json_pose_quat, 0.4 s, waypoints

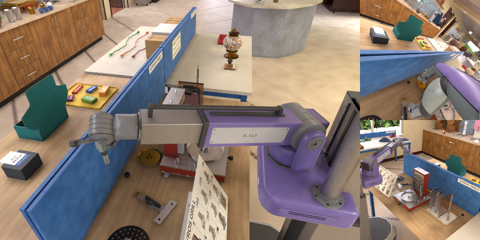R 693 177 405, 0 0 -100, 51 -86 0, 61, tips 15 10 122, 24 86 123, 7 86 123, -8 31 78, -18 32 71. Base. Camera 287 742 1021, 19 -79 -59, -97 -23 -1
{"arm": {"position": [0.693, 0.177, 0.405], "rotation": [0.001, -0.964, -0.265, -0.002], "gripper": 0.061, "thumb": [0.015, 0.010, 0.122], "index": [0.024, 0.086, 0.123], "middle": [0.007, 0.086, 0.123], "ring": [-0.008, 0.031, 0.078], "little": [-0.018, 0.032, 0.071]}, "base": [0.000, 0.000, 0.000]}

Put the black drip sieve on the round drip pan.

{"arm": {"position": [0.693, 0.174, 0.406], "rotation": [-0.001, -0.963, -0.270, 0.001], "thumb": [0.015, 0.009, 0.122], "index": [0.024, 0.085, 0.123], "middle": [0.007, 0.085, 0.123], "ring": [-0.009, 0.031, 0.078], "little": [-0.018, 0.033, 0.071]}, "base": [-0.001, 0.034, 0.000]}
